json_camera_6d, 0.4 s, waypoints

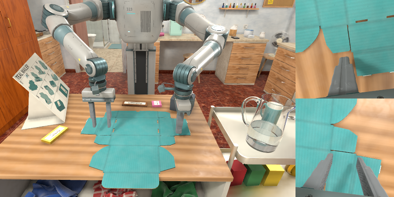R -206 115 823, -1 92 39, -100 -2 0, 55. L 135 137 798, -1 88 47, 1 -47 88, 0. Base. Camera 547, 1 -88 -47
{"right": {"position": [-0.206, 0.115, 0.823], "rotation": [-0.010, 0.392, -0.920, -1.000, -0.017, 0.003], "gripper": 0.055}, "left": {"position": [0.135, 0.137, 0.798], "rotation": [-1.000, -0.012, 0.006, 0.011, -0.474, 0.880], "gripper": 0.000}, "base": [0.000, 0.000, 0.000]}

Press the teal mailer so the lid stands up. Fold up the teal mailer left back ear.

{"right": {"position": [-0.126, 0.121, 0.869], "rotation": [-0.009, 0.232, -0.973, -1.000, -0.014, 0.006], "gripper": 0.120}, "left": {"position": [0.141, 0.169, 0.806], "rotation": [-1.000, -0.014, 0.004, 0.010, -0.466, 0.885], "gripper": 0.000}, "base": [0.000, 0.000, 0.000]}
